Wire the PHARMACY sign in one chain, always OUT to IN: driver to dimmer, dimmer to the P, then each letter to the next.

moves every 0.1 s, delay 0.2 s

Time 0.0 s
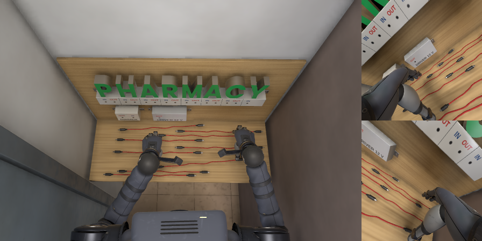C567 R558786341500600500501500600096t515488623i521606624m504606625r487607622l472604602e585776252 L476786334500600501499501400096t515512623i521394624m504394625r487393622l472396602e433780257

hold
Lm500502500
Li498500500m500519499r500511501l500502501
Li496500500m500544485r500542494l502524507
Li495500500m502556462r502564467l506554496
Li496500500m502543456r503553448l507562469
Lm502520467r502526452l504540454
Lr501504474l502514464
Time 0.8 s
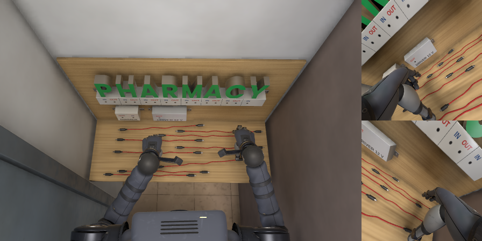C567 R558786341500600500501500600096t515488623i521606624m504606625r487607622l472604602e585776252 L476786334500600501499501400074t515512623i516395624m505451593r489456593l477448600e433780257

Lm500502493l501500484
Lm500500495l501500497
Rm500498500 Lr500500499l501500498
Ri498500500m500481499r500489501l500498501 Lr500500499l500500498
Ri496500500m500456485r500458494l502476507
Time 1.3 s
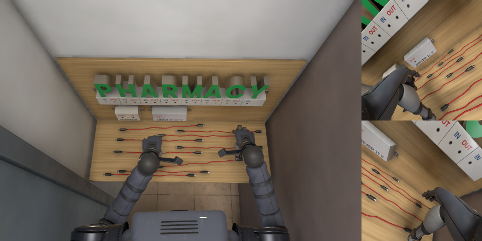C567 R558786341500600500501500600096t515488623i521606624m504606625r487607622l472604602e585776252 L476786334500600501499501400072t515512623i515395624m506457575r490460567l479461563e433780257

Ri495500500m502444462r502436467l506446496 Ll500500498
Ri496500500m502457456r503447447l507438468
Rm502480467r502474452l504460454
Rl502486464 Ll500500499
Rm500498493l501500485
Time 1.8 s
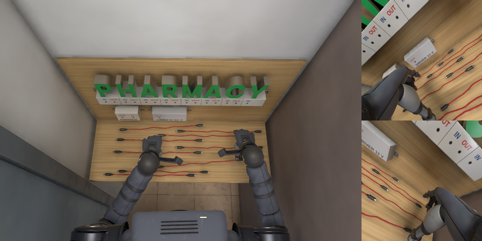C567 R558786341500600500501500600072t515488623i516605624m506544582r490539575l478539578e585776252 L476786334500600501499501400072t515512623i515395624m506456574r490460566l479461561e433780257

Rt500501500i500497501m500500495r500501497l501500493 Lt500499500i500503501
R498500502500499498500t500509501i500486501 Lt500491502i500514502
R495500504501499494500t500512501i500484501 L500499500t500489501i500516501e494498504
R492499507501498490500t500515501i500486500 Lt500485501i500514500e493498505
R489499509502497487500t500513500i500488500 L499499500t500488500i500510500
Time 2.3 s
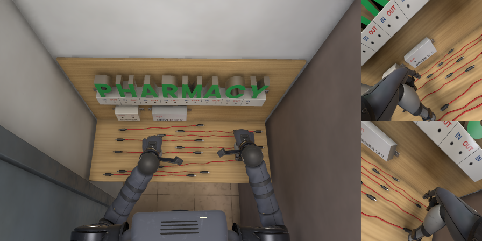C567 R557786342504600501500499600058t515495624i515593625m506544574r490540566l479539560e585776253 L476786334500600501499501400059t515505624i515407626m506456574r490460566l478461560e432780257

R488500510502496485500t500513500i500487500 Lt500489500i500513500
R488500511502496483500t500513500i500487500 Lt500488500i500513500
R488500511502496483500t500513500i500488500 Lt500488500i500512500
R487500511502496484500t500510500i500490500 Lt500490500i500510500
R487500511502495484500t500509500i500496500 Lt500491500i500505500
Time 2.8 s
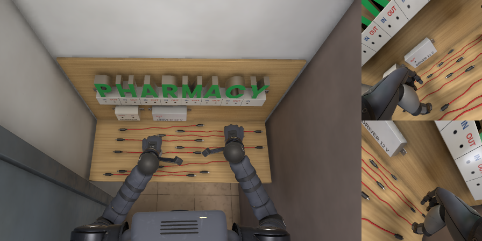C567 R552786348532595505493497600029t515515624i516575625m506544574r490540566l479539559e582775263 L476786334500600501499501400031t515487625i516425625m506456574r490460566l478461560e431779258

R487500511502495483500t500501500 Lt500491500i500505500
R487500511502496483500t501511498i501487497m500500499r500500499l500501499 Lt500496499i500507499r500500499
R487500511502496484500t500502500i499498500m500500501r500500501l500501500 Lt502481495i503523493m500500498r500500497l501499498
R488500511502496484500t500502500r500500501 Lt500497499i500503499m500500501r500499500l501500500
R488501510502496484500t501515496i502488496m500500499r500500499l501500499 Lt501485496i501511496m500500498r500500499l501499498
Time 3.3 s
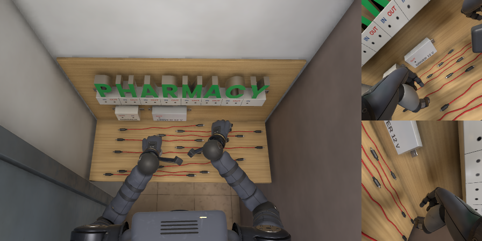C567 R546785354559580512483497599012t516527623i516563624m506543574r490540565l478539559e576773273 L476786334500600501499501400012t516474624i516438624m506457574r490460565l478461559e431779258

R488501510502496485500t500499500i500501500m501500500r501500500l501500500 Lt499507503i498487504m500500501r500500502l500500501
R490501509502496486500t500510498i501490498m500500498r500500498l500500499 Lt499506502r500500501
R492501507502497489500t499492502i498510502m500500501r500500501l500500501 Li498489503
R494500505501498492500i499506501
R497500503500498495500i499508502
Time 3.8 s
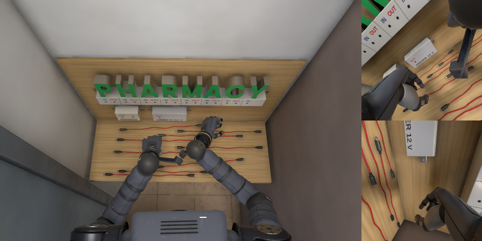C567 R541785360577561519476499597004t516532623i516560624m506543573r490540565l479539559e571772279 L476786334500600501499501400013t515473624i516434625m506456574r490460566l479461560e431779258

R499500501500499498500 Li500499500
R500500500
hold
hold
B497500505
B489500518
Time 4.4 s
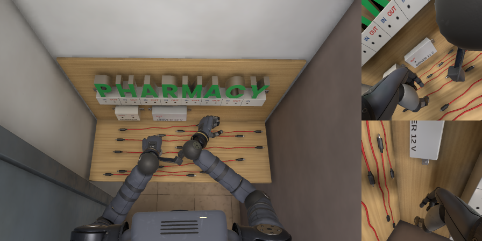C567 R540785360579557520475500597015t515526624i515568626m506543574r490540566l479539560e571771280 L476786334500600501499501400015t515475624i515432625m506456574r490460566l479461560e431779258

R499499499 B479499536
R498498497 B470499551
R497497496 L497498495 B464498560
B461498565
B461498565
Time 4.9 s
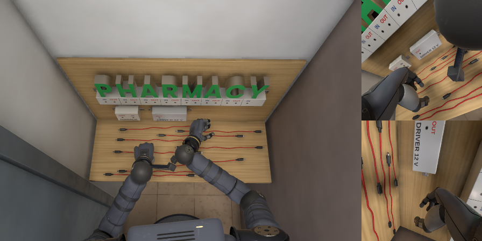C567 R525785355576558529464500593015t515525624i515568626m506543574r490540566l479539560e563771278 L464786321500600500511500401015t515475624i515432625m506456574r490460566l479461560e428779236

R501501501 B464498558
B471499548
B481499532
R501501502 L501501503 B491500515
R502502504
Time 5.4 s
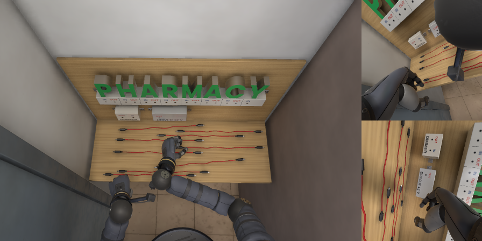C567 R498784338568557545445500583015t515525624i515568626m506543574r490540566l479539560e553771272 L446785292500600501532501405015t515475624i515432625m506456574r490460566l479461560e429779204

R502502504
hold
hold
L500499498
hold
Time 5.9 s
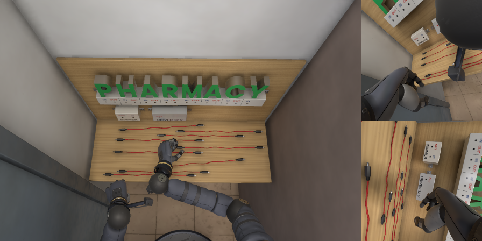C567 R497785338568558546444500583015t515525624i515568626m506543574r490540566l479539560e553771272 L446786291500600501533501406015t515475624i515432625m506456574r490460566l479461560e429779204

hold
hold
B500500492
B501500477
B502500458
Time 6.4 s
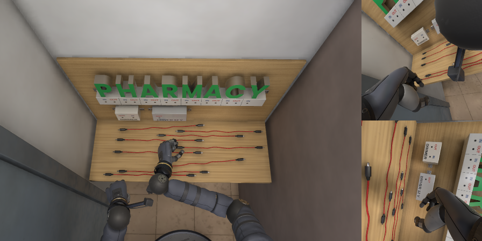C567 R497785337568558546444500583015t515525624i515568626m506543574r490540566l479539560e553771272 L446786291500600501533501406015t515475624i515432625m506456574r490460566l479461560e429779204

R502500501 L502500501 B503500445
R503501501 B503500439
B503500442
B502500451
B502500467
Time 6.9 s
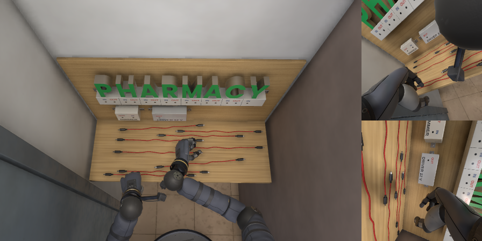C567 R522785338575558533459500591015t515525624i515568626m506543574r490540566l479539560e567771262 L463786301500600501516501401015t515475624i515432625m506456574r490460566l479461560e432779220

B501500484
B501500489
R498500501 L498500500 B501500479
L500500500 B501500469
R502500500 B501500473
